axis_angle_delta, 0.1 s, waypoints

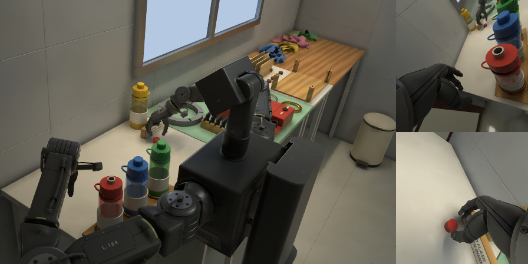R 538 -384 845, 1 0 -100, 77 64 0, 37, tips 13 14 104, 20 64 105, 5 64 105, -9 34 56, -18 33 50. L 406 209 1001, 0 0 -100, -73 68 0, 39, tips 13 -19 104, 20 -87 105, 5 -53 105, -9 -34 55, -18 -33 50. Base. Camera -254 817 1736, 39 -77 -51, -85 -52 13

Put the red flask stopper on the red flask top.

right position: 0.1 0.2 0.0; rotation: -0.60 0.80 -0.06 0.4; gripper: 3.8; thumb: 0.0 0.0 0.0; index: 0.0 0.1 0.0; middle: 0.0 0.0 0.0; ring: 0.0 0.0 0.0; little: -0.1 0.0 -0.1
left position: -0.1 0.0 -0.1; rotation: -0.88 0.23 0.42 0.7; gripper: 3.2; thumb: 0.0 -0.3 0.0; index: 0.0 -0.1 0.0; middle: 0.0 0.7 0.0; ring: 0.0 0.0 -0.2; little: 0.0 0.0 0.0
base: 0.0 0.0 0.0
